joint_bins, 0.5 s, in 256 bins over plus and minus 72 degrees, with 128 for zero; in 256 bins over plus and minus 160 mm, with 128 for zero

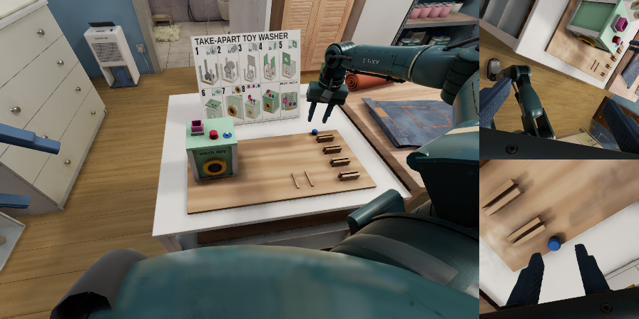R joints 92 69 -109 67 -82 75 -144, 466 -548 87, 0 1 -100, 63 77 0, 38. L joints 112 62 -107 112 -47 61 39, 410 145 276, -3 -67 -74, 1 -74 67, 110. Torso joints 371. Base. Head -29 49. Camera 97 -38 524, 58 -32 -75, -48 -88 0

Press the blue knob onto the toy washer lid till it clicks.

124 127 128 124 130 124 120 89 128 128 128 128 128 128 128 255 128 128 128 128 128 128
